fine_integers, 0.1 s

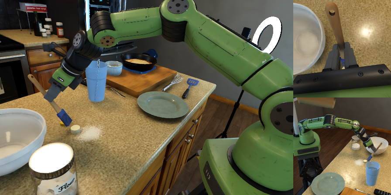R 553 -339 137, 56 -14 -82, -22 -98 2, 15. Camera 380 218 443, -23 -85 -47, -97 19 13
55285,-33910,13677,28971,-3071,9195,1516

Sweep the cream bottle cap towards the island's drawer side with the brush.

55578,-33935,12240,28908,-3704,9359,0
